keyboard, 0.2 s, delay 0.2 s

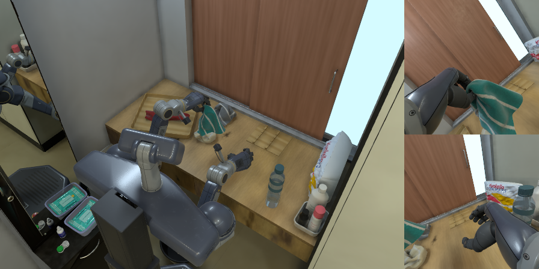R 145 1218 1066, -3 59 80, 97 -17 17, 50, tips 15 15 124, 21 80 125, 4 80 125, -12 80 122, -27 82 109. L 2 1106 1244, 46 81 36, -63 59 -50, 0, tips 17 -46 121, 20 -61 126, 4 -58 125, -13 -53 121, -27 -55 109. Base. Camera 2235, -1 72 70, 100 1 0

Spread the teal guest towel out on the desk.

R> d1 r3 s5 i2 e4 j3 L> d17 r9 s5 i1 l1
